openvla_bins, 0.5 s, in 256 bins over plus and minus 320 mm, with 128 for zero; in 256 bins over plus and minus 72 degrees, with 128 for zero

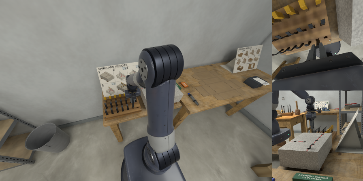R -27 85 735, -1 68 74, 97 -18 18, 14. Base. Camera 699, 0 -68 -74

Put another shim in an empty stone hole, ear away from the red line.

161 88 122 128 127 127 0 128 128 128
